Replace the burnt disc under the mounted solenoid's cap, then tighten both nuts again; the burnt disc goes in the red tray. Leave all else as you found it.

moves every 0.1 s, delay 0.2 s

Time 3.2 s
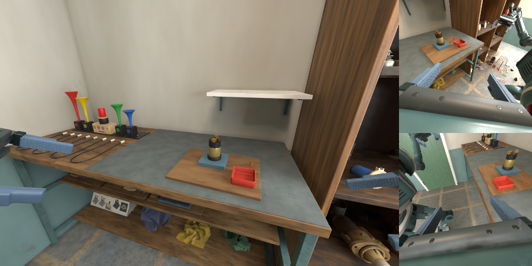C519 R575552301416543534534493594110e627582229 L440535305582541540536517408110e377580255 E513520

hold
R500498500 L500498500
R500494500e500494500 L500494500e500494500
R500488500e500488499 L500488500e500488500
R500483500e500482499 L500483500e501483499
R500478500e500479500 L500478500e500478500
R500473500e501475502 L500473500e499474502
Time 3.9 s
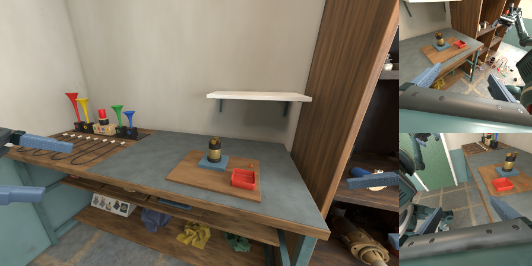C519 R575552301416543534534493594110e627583229 L440535305582540540536517408110e377581255 E513520

R500473500e501475502 L500473500e498474502
R500476500e501477501 L500476500e499476501
R500479500e500479500 L500479500e500479500
R500479500e500479500 L500479500e500479500
R500480500e500480500 L500480500e500480499
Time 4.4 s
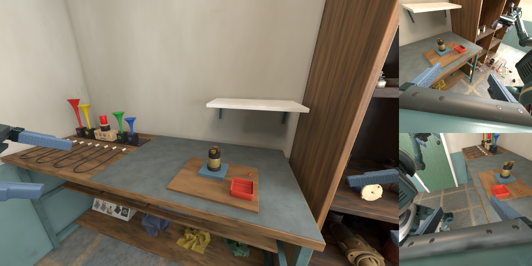C519 R575550301416543534534493594110e628581230 L440533305582541540536517408110e376578256 E513520

R500481500e500481500 L500481500e500481499
R500482500e500481499 L500482500e501482500
R500480500e500480500 L500480500e501480500
R500479500e500479500 L500479500e500479500
R500479500e500479500 L500479500e500479500
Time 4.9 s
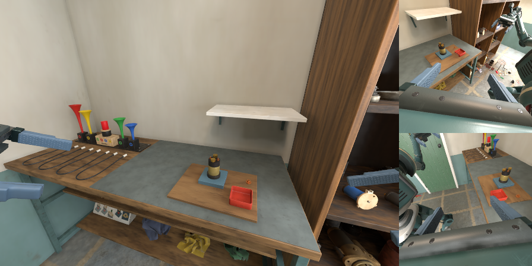C519 R575551301416543534534493594110e628581230 L440533305582541540536517408110e376579256 E513520

R500480500e500480500 L500480500e500480500
R500480500e500480500 L500480500e500481500
R500480500e500480500 L500480500e500481500
R500480500e500480500 L500480500e500481500
R500480500e500480500 L500480500e500480499
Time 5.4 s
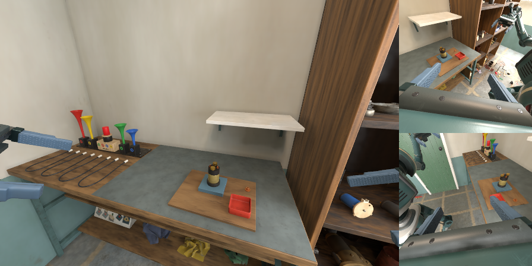C519 R575550301416543534534493594110e628581230 L440533305582540540536517408110e376579256 E513520

R500482500e499481499 L500482500e501482499
R500486500e498483497 L500486500e503486497
R500492500e499490497 L500492500e502492498
hold
hold
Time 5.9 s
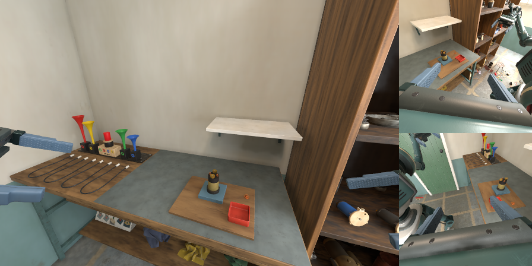C519 R575553301416543534534493594110e627582229 L440535305582540540536517408110e377581255 E513520

hold
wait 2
B501499499
B507494494
B516486486
B525478478
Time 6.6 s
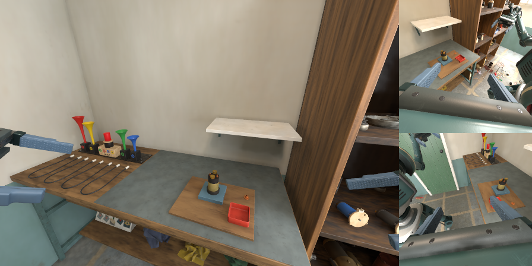C519 R575552301416543534534493594110e628582229 L440535305582540540536517408110e377580255 E513520

B532472472
B537468467
B539466466
B537467467
B534470470
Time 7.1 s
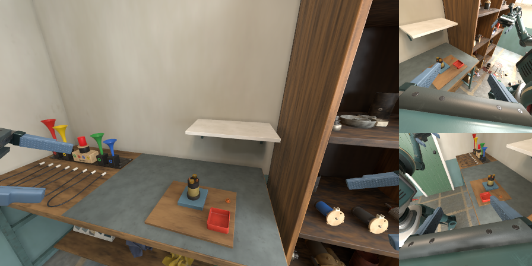C519 R575552301416543534534493594110e630582229 L440535305582540540536517408110e380580258 E513520

B528475474
B520482481
B511490490
hold
hold
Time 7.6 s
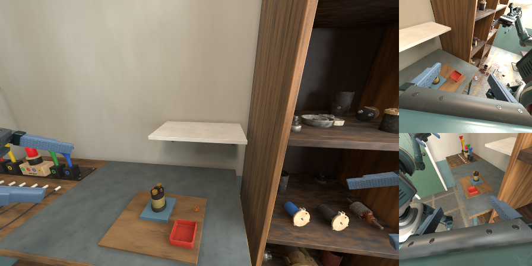C519 R575552301416542534534494594110e627582229 L439535305582541539536517408110e376580254 E513520

hold
hold
hold
hold
hold
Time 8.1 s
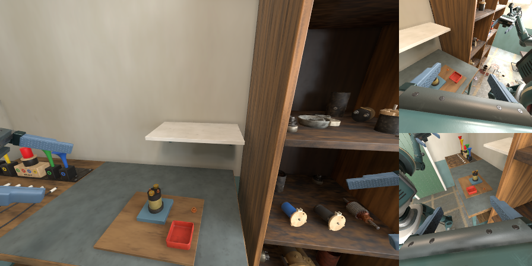C519 R575552301416543534534493594110e627582229 L440535305582541540536517408110e377580255 E513520

E509507
E531526
E559549
E576564
E572559
E548539
